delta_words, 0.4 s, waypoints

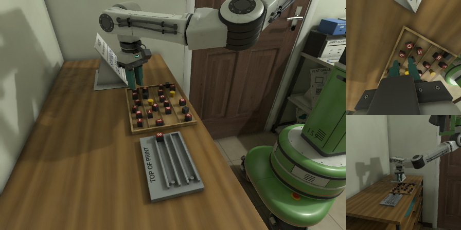R -135 339 658, 1 100 0, 62 0 78, 26. Base. Camera 412, 0 59 81, 100 0 0

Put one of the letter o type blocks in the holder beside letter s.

R left 18 down 11 away 45 ccw 8 B500500500
